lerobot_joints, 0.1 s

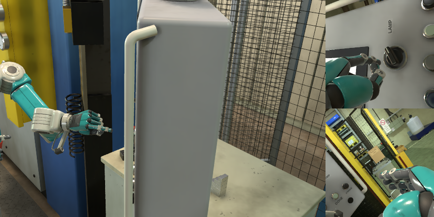R joints 7 -7 -23 135 -8 -49 92, 354 0 1299, 58 81 7, 81 -59 4, 63, tips 10 -8 81, 14 69 82, 3 70 83, -8 70 80, -19 69 68. L joints 54 13 -28 86 -43 -69 12, 497 202 1329, 47 80 -37, -74 13 -66, 0, tips 22 -52 62, 19 -72 80, 4 -27 42, -6 -25 39, -14 -25 36. Torso joints 587. Camera 1132 -231 1746, -65 64 -42, 69 73 5
{"right_j1.pos": 7.4, "right_j2.pos": -6.5, "right_j3.pos": -22.9, "right_j4.pos": 135.2, "right_j5.pos": -8.1, "right_j6.pos": -48.8, "right_j7.pos": 91.6, "right_grip.pos": 100, "right_thumb_x.pos": 9.8, "right_thumb_y.pos": -7.6, "right_thumb_z.pos": 81.3, "right_index_x.pos": 13.9, "right_index_y.pos": 69.4, "right_index_z.pos": 82.1, "right_middle_x.pos": 2.6, "right_middle_y.pos": 69.8, "right_middle_z.pos": 82.7, "right_ring_x.pos": -8.3, "right_ring_y.pos": 70.1, "right_ring_z.pos": 80.3, "right_little_x.pos": -18.6, "right_little_y.pos": 68.6, "right_little_z.pos": 67.6, "left_j1.pos": 54.3, "left_j2.pos": 12.5, "left_j3.pos": -28.4, "left_j4.pos": 86.1, "left_j5.pos": -43.4, "left_j6.pos": -69.4, "left_j7.pos": 11.8, "left_grip.pos": 0, "left_thumb_x.pos": 22.0, "left_thumb_y.pos": -51.7, "left_thumb_z.pos": 62.3, "left_index_x.pos": 19.4, "left_index_y.pos": -72.0, "left_index_z.pos": 79.7, "left_middle_x.pos": 3.9, "left_middle_y.pos": -26.8, "left_middle_z.pos": 41.8, "left_ring_x.pos": -6.2, "left_ring_y.pos": -24.6, "left_ring_z.pos": 38.5, "left_little_x.pos": -14.1, "left_little_y.pos": -25.0, "left_little_z.pos": 35.6, "t1.pos": 586.5}

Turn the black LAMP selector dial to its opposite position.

{"right_j1.pos": 7.4, "right_j2.pos": -6.5, "right_j3.pos": -22.9, "right_j4.pos": 135.2, "right_j5.pos": -8.1, "right_j6.pos": -48.8, "right_j7.pos": 91.6, "right_grip.pos": 100, "right_thumb_x.pos": 9.8, "right_thumb_y.pos": -7.6, "right_thumb_z.pos": 81.3, "right_index_x.pos": 13.9, "right_index_y.pos": 69.4, "right_index_z.pos": 82.1, "right_middle_x.pos": 2.6, "right_middle_y.pos": 69.8, "right_middle_z.pos": 82.7, "right_ring_x.pos": -8.3, "right_ring_y.pos": 70.0, "right_ring_z.pos": 80.3, "right_little_x.pos": -18.6, "right_little_y.pos": 68.6, "right_little_z.pos": 67.6, "left_j1.pos": 55.1, "left_j2.pos": 13.1, "left_j3.pos": -27.6, "left_j4.pos": 84.1, "left_j5.pos": -42.2, "left_j6.pos": -68.0, "left_j7.pos": 12.0, "left_grip.pos": 0, "left_thumb_x.pos": 21.7, "left_thumb_y.pos": -51.8, "left_thumb_z.pos": 62.0, "left_index_x.pos": 19.4, "left_index_y.pos": -72.0, "left_index_z.pos": 79.7, "left_middle_x.pos": 3.9, "left_middle_y.pos": -26.4, "left_middle_z.pos": 42.4, "left_ring_x.pos": -6.3, "left_ring_y.pos": -24.6, "left_ring_z.pos": 38.4, "left_little_x.pos": -14.5, "left_little_y.pos": -24.7, "left_little_z.pos": 36.1, "t1.pos": 586.5}
